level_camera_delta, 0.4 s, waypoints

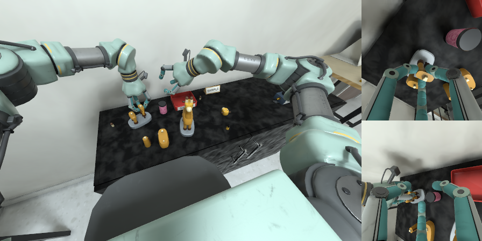R -61 325 481, -67 64 38, 62 76 -19, 51, tips 0 -34 146, 29 17 146, -29 17 147. L -195 420 429, 1 100 -2, 99 0 12, 19, tips 0 17 146, 14 -8 145, -16 -9 146. Base. Camera 505, 0 78 63, 100 0 0

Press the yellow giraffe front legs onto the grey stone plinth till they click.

R500500500500500500501t500500500i500500500m499500500 L499509499499502498485t499485493i487508493m517514489 B500500500
